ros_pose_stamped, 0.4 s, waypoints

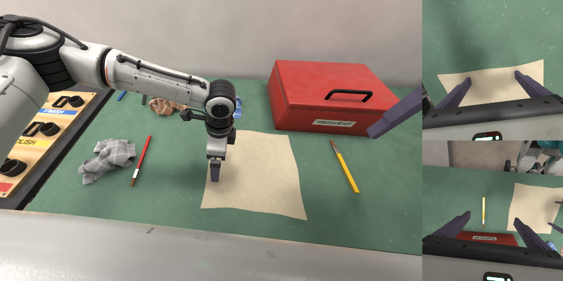R 358 -371 1039, 1 0 -100, 7 100 0, 128. L 387 12 813, 0 -1 -100, 100 -2 0, 128. Base. Head 6 54. Camera 142 7 1268, 58 6 -81, 10 -99 0
right_pose: {position: {x: 0.3577, y: -0.3713, z: 1.0388}, orientation: {x: 0.035, y: 0.999, z: 0.002, w: 0.002}}
right_gripper: {position: 0.1280}
left_pose: {position: {x: 0.3865, y: 0.0115, z: 0.8132}, orientation: {x: 0.715, y: 0.699, z: -0.002, w: 0.002}}
left_gripper: {position: 0.1280}
base: {forward: 0.0000, left: 0.0000, turn_left: 0.000}
head: {pan: 0.101, tilt: 0.949}

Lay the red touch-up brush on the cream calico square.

right_pose: {position: {x: 0.3594, y: -0.3721, z: 1.0353}, orientation: {x: 0.033, y: 0.999, z: 0.001, w: 0.002}}
left_pose: {position: {x: 0.4051, y: 0.1089, z: 0.8151}, orientation: {x: 0.715, y: 0.700, z: 0.000, w: -0.001}}
base: {forward: 0.0000, left: -0.0001, turn_left: 0.000}
